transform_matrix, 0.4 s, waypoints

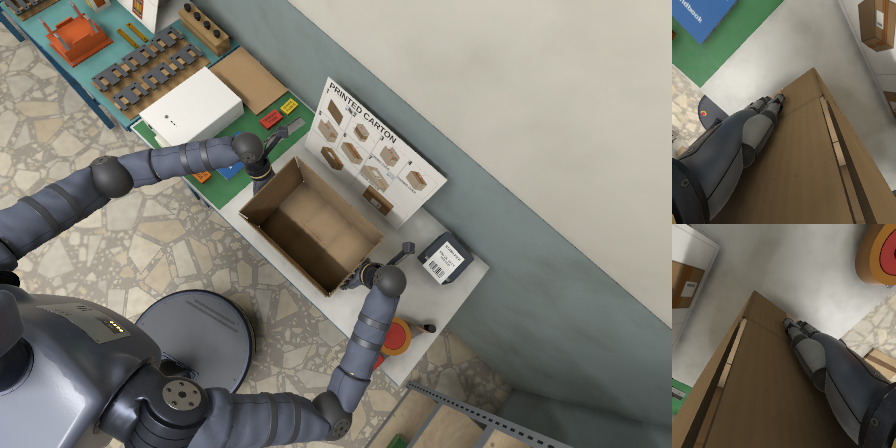R 525 -338 1008, 21 87 -45, -11 -43 -89, 31, tips 55 103 75, 27 144 97, 4 154 101, -17 145 97, -40 125 83. L 570 -153 1006, -20 -87 -45, -9 -44 89, 30, tips 55 -104 74, 27 -144 97, 5 -154 101, -17 -145 96, -39 -122 85. Base. Camera 284 -319 1969, 30 3 -95, 49 -86 13
right matrix: 0.971 -0.109 0.212 0.525 -0.239 -0.434 0.869 -0.338 -0.003 -0.894 -0.447 1.008; gripper: 0.031; thumb: 0.055 0.103 0.075; index: 0.027 0.144 0.097; middle: 0.004 0.154 0.101; ring: -0.017 0.145 0.097; little: -0.040 0.125 0.083
left matrix: 0.976 -0.088 -0.199 0.570 -0.218 -0.440 -0.871 -0.153 -0.011 0.894 -0.448 1.006; gripper: 0.030; thumb: 0.055 -0.104 0.074; index: 0.027 -0.144 0.097; middle: 0.005 -0.154 0.101; ring: -0.017 -0.145 0.096; little: -0.039 -0.122 0.085
base: 0.000 0.000 0.000

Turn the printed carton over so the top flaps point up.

right matrix: 0.961 -0.241 0.135 0.534 -0.222 -0.383 0.897 -0.332 -0.164 -0.892 -0.422 0.985; gripper: 0.026; thumb: 0.057 0.102 0.076; index: 0.027 0.138 0.102; middle: 0.004 0.147 0.109; ring: -0.017 0.139 0.104; little: -0.041 0.125 0.082
left matrix: 0.960 0.051 -0.275 0.574 -0.223 -0.452 -0.864 -0.162 -0.168 0.891 -0.422 0.985; gripper: 0.027; thumb: 0.056 -0.102 0.075; index: 0.027 -0.141 0.100; middle: 0.005 -0.150 0.106; ring: -0.017 -0.142 0.097; little: -0.040 -0.122 0.086
